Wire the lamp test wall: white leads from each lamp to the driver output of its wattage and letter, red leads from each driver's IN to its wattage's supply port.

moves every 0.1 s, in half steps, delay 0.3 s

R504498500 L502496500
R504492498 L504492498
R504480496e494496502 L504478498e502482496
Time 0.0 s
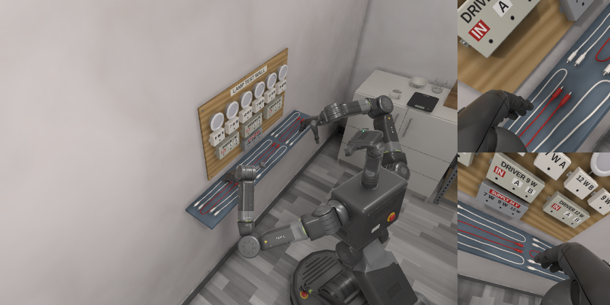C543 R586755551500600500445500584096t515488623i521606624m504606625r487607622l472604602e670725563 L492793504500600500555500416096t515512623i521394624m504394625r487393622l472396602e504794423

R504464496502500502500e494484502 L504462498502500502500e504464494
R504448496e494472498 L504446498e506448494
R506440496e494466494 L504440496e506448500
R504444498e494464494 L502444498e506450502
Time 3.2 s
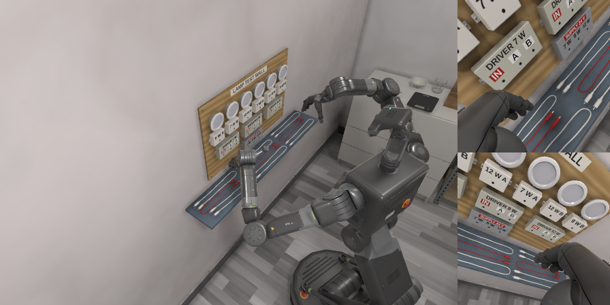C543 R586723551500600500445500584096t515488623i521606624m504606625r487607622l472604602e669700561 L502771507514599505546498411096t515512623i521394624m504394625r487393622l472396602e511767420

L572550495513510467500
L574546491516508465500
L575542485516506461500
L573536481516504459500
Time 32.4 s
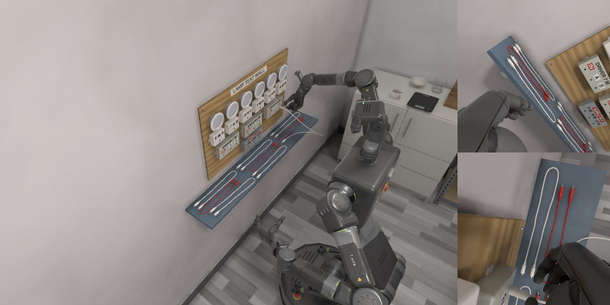C543 R568768635418552476540582541009t517530607i518564607m507544574r490540566l479539560e656703587 L527786450531506595590468472096t515512623i521394624m504394625r487393622l472396602e597767352

R599466434i501494500
R603466430504494500500
R595468436506488498500t500501500
R585474444510482498500t500502500
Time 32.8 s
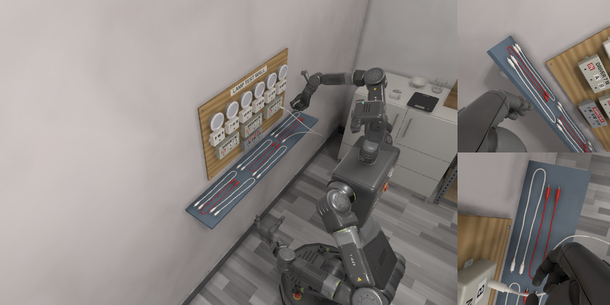C543 R578765629418552477540582541003t517534607i518560609m507544574r490540566l479539560e666700585 L527786450531506595590468472096t515512623i521394624m504394625r487393622l472396602e597767352

R574476449516478499500t500501500
R564480453520472499500t500500498i500498498r500500499l500500499e582534458
R556480454522470497500t501501500i500500499r500499500l500499500e564496447
R542482448526464497500i500501500r500499500e551476444
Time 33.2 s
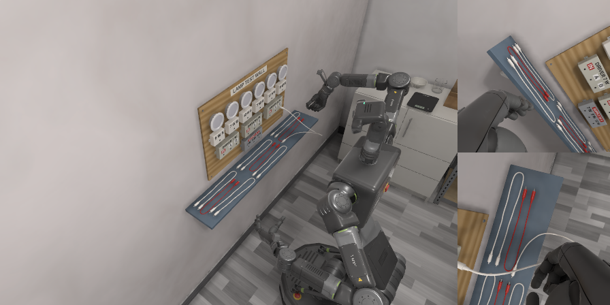C543 R597759616420553473536579549000t517536607i519556608m507544574r490540566l479539560e690703577 L528786450531506595590468472096t515512623i521394624m504394625r487393622l472396602e597767352

R521484439532456497500t500501501r500500501
R473496437536450498500r500501500
R426506443536450498500l500501500
R398516451534454498500e448504550
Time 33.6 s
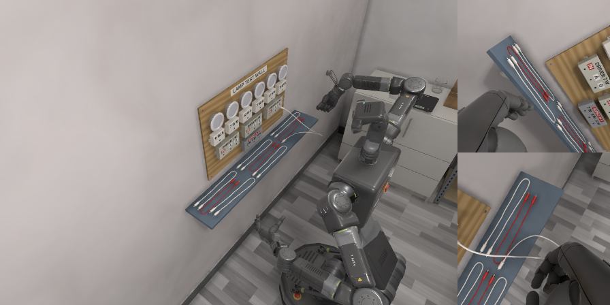C543 R607756606426559466524570568000t518537606i519557608m507544574r490540566l479539560e704705568 L528786450531506595590468472096t515512623i521394624m504394625r487393622l472396602e597767352

R396516459530460499500e428470541
R394518461530462499500e413436528
R394526463532458501500e399432526
R397544471536454502500e391446527
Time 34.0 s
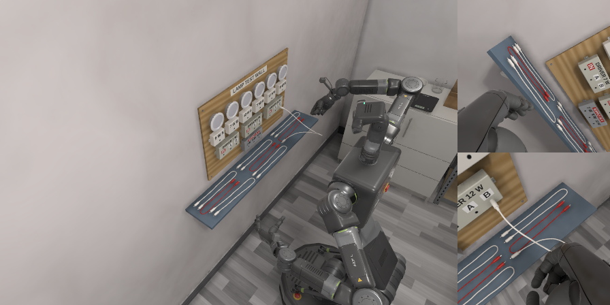C543 R595758595440569459500551586000t517537607i519557608m507544574r490541566l478539560e701706571 L527786450531506595590468472096t515512623i521394624m504394625r487393622l472396602e597767352

R414566490536452502500
R435590513536452500500
R460610536536452502500
R480624551536452502500
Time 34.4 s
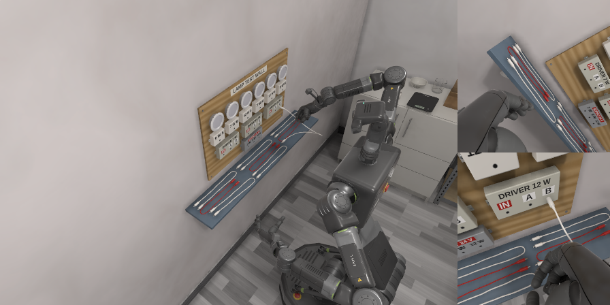C543 R576765589452578460474531591000t517537607i519557608m507544574r490541566l478539560e682694577 L527786450531506595590468472096t515512623i521394624m504394625r487393622l472396602e597767352

R491628564536452502500
R497622576532458499500
R502612594522474501500
R505594602
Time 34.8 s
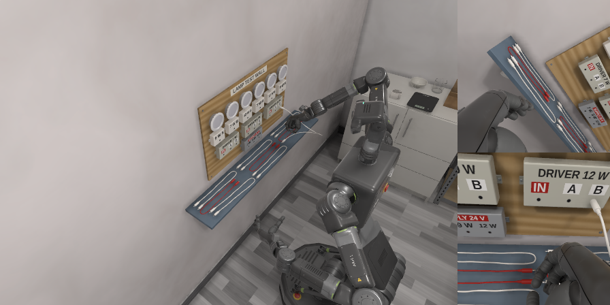C543 R570786595464587466445510583000t517537607i519557608m507544574r490541566l478539560e667699584 L527786450531506595590468472096t515512623i521394624m504394625r487393622l472396602e597767352

R508570592
R507546570
R502522540
hold
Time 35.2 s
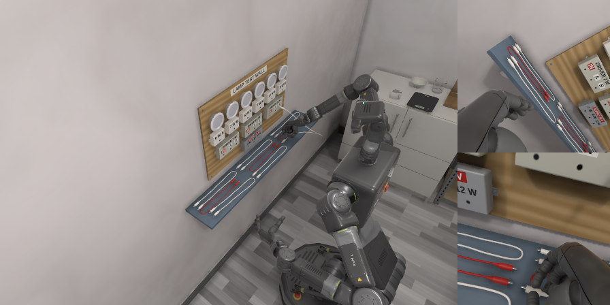C543 R570807611469591471432500573000t517537607i519557608m507544574r490541566l478539560e658711590 L527786450531506595590468472096t515512623i521394624m504394625r487393622l472396602e597767352

hold
hold
R500500502
hold
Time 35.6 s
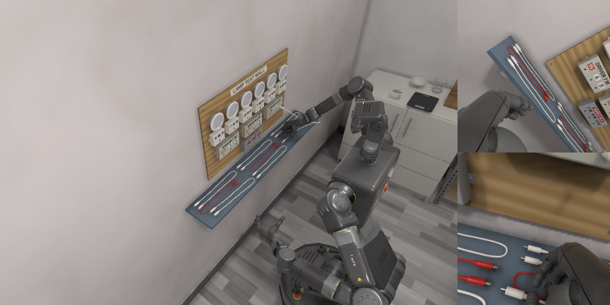C543 R571811618469591471432500574000t517537607i519557608m507544574r490541566l478539560e652713591 L527786450531506595590468472096t515512623i521394624m504394625r487393622l472396602e597767352

hold
R500502502
hold
hold
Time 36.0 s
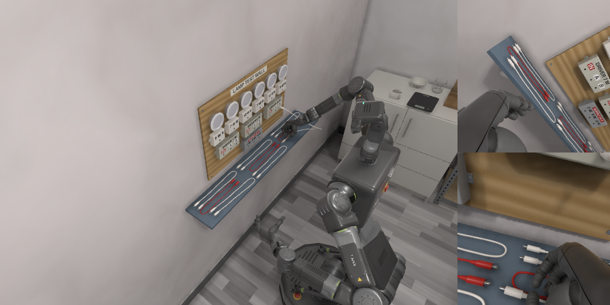C543 R571811618469591471432500574000t517537607i519557608m507544574r490541566l478539560e653714591 L527786450531506595590468472096t515512623i521394624m504394625r487393622l472396602e597767352

hold
hold
hold
hold
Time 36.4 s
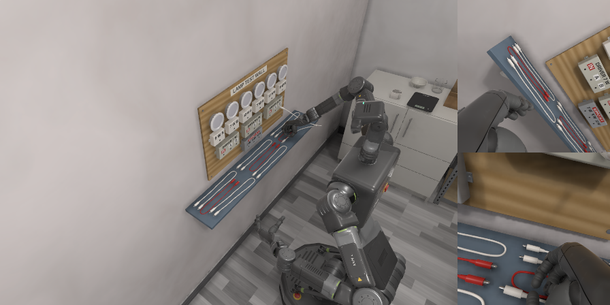C543 R571812618469591472432500574000t517537607i519557608m507544574r490541566l478539560e653714591 L527786450531506595590468472096t515512623i521394624m504394625r487393622l472396602e597767352

hold
hold
hold
hold
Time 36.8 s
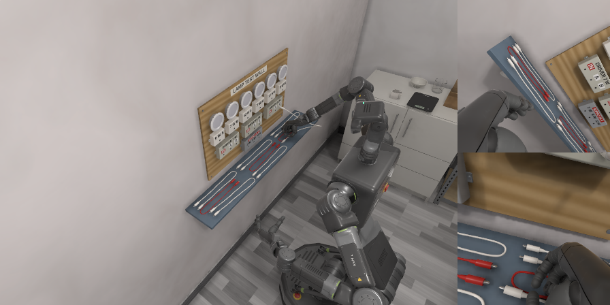C543 R571812618469591472432500574000t517537607i519557608m507544574r490541566l478539560e653714591 L527786450531506595590468472096t515512623i521394624m504394625r487393622l472396602e597767352

hold
hold
hold
hold
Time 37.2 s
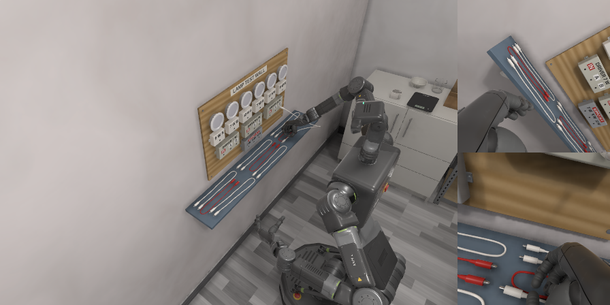C543 R571812618469591472432500574000t517537607i519557608m507544574r490541566l478539560e653714591 L527786450531506595590468472096t515512623i521394624m504394625r487393622l472396602e597767352

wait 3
Re486490497
Rt500499500i499501500
R488500495500494498500t500493501i499507500
R477502485500486498500t500492501
R467506475500484500500t500494500
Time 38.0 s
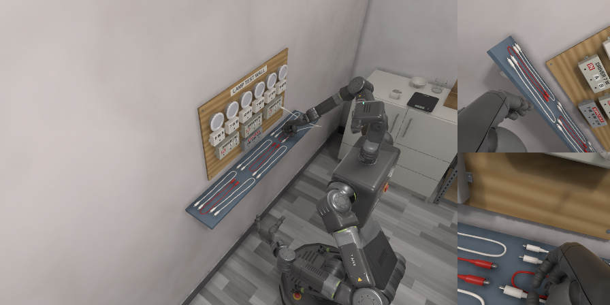C543 R571812618469591471432500574000t517537607i519557608m507544574r490541566l478539560e652714591 L527786450531506595590468472096t515512623i521394624m504394625r487393622l472396602e597767352

R465514470500490500500t500498499
R469520471
R473520475e506534510
R479522479e492524508
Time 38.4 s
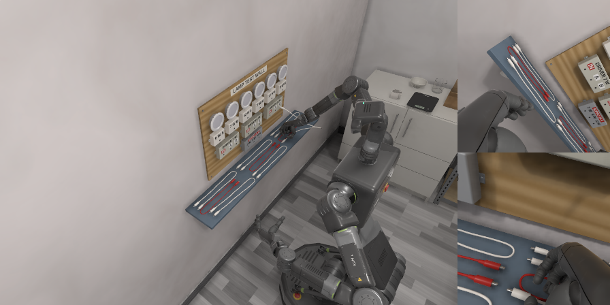C543 R568812616471591469428500569008t517530607i518563608m507544574r490541566l478539560e644711590 L527786450531506595590468472096t515512623i521394624m504394625r487393622l472396602e597767352

R485528485e454504496
R496534496e431490487
R511524515e448486488
R525510531e484494495
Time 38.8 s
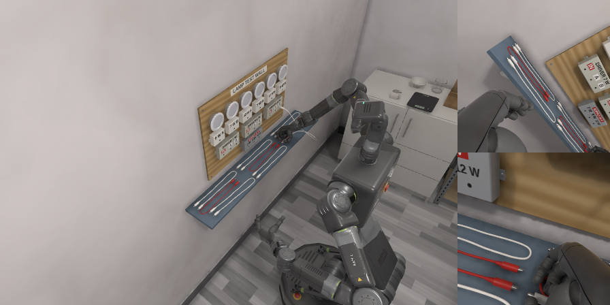C543 R563815611472591469427500568009t517530606i518564608m507544574r490541566l478539560e644716592 L527786450531506595590468472096t515512623i521394624m504394625r487393622l472396602e597767352

R536510540m499500501r500499501e512508505
R538508538e518506505
R521508521e516508505
R500508498i499501501e504506502
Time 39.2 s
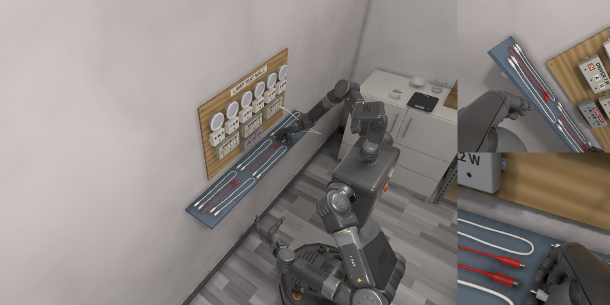C543 R563819612471591470426499568008t518530606i518564608m507544573r490541566l478539560e635714590 L527786450531506595590468472096t515512623i521394624m504394625r487393622l472396602e597767352

R490508492t498499501e500506502
R492508492
Rt499499502
Ri499502501
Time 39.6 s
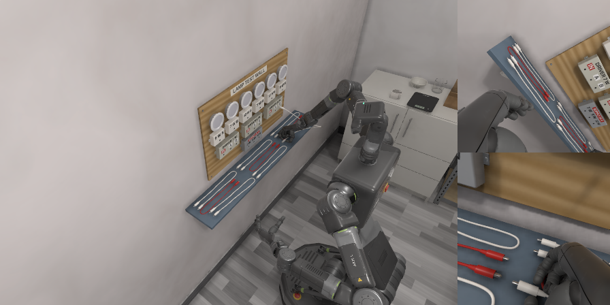C543 R567819616471591469427500568008t518530605i518563607m506544574r490540566l478539560e638715590 L528786450531506595590468472096t515512623i521394624m504394625r487393622l472396602e597768352

hold
Rt500498502
hold
Rt501499502i500500501
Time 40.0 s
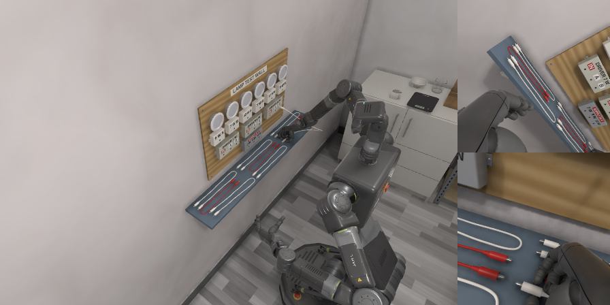C543 R567819615471591469427500568008t517531605i518564607m506544574r490540566l478539560e638715590 L527786450531506595590468472096t515512623i521394624m504394625r487393622l472396602e597767352

Rt501504501i500496500
hold
Ri500495500
Ri501496501
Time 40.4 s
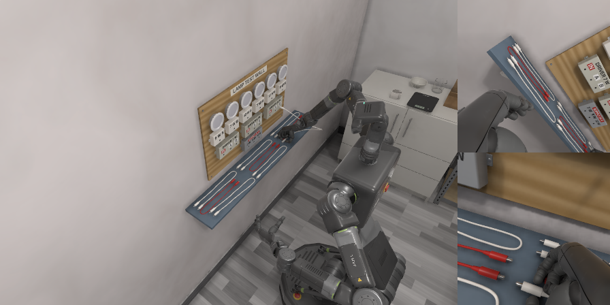C543 R567819615471591469427500568008t517531605i518564607m506544574r490540566l478539560e638715590 L527786450531506595590468472096t515512623i521394624m504394625r487393622l472396602e597767352

Rt500502501i501496501
Ri501495500
Rt500503498i500496498m500500499r500501499l501500499
Rt501510494i502490493m501500497r500500497l501500498
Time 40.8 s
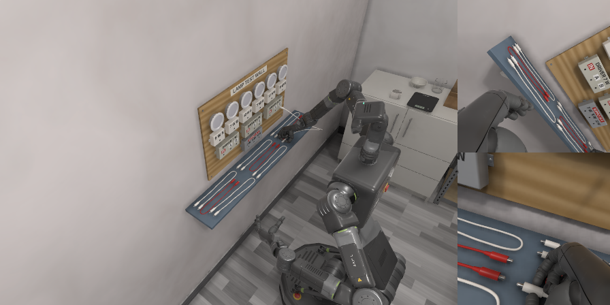C543 R566819615471591469426500568002t518534606i518559607m506543574r490540566l478539560e638715590 L527786450531506595590468472096t515512623i521394624m504394625r487393622l472396602e597767352

Rt502517489i503484488l501500497
Rt502517490i503484490m500500497r500500497
Rt501518490i502483490m500500497r500500497l500500498
Rt502518490m500500497r500500497l500500498
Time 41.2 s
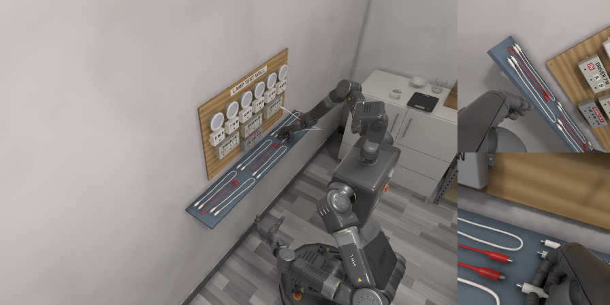C543 R566819615471591469426500568000t518536605i519557607m506544573r490540565l479539559e638715590 L527786450531506595590468472096t515512623i521394624m504394625r487393622l472396602e597767352

Rm500500497r500500497l500500498
Rm500500497r500500497l500501498
R502488502
R502462502t502518489i503483489m500500497r500501498l500501498e516472495
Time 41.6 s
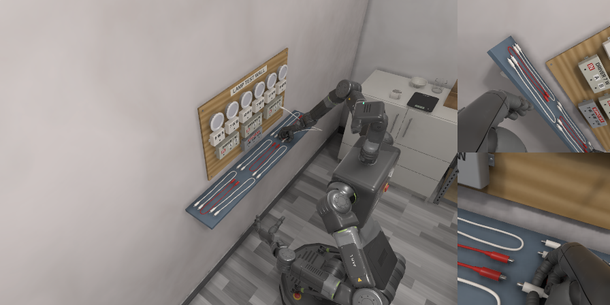C543 R566819614471591469426499568000t518536605i519556607m506544569r490540561l479540556e638715590 L527786450531506595590468472096t515512623i521394624m504394625r487393622l472396602e597767352

R500456502m500500497r500501498l500501498e520466493
R500472500t501513492i502486491l500501498e514482497
Rt501509495i502490494m500501498r500501498l500501498e500494498
Rt501507496i501492495
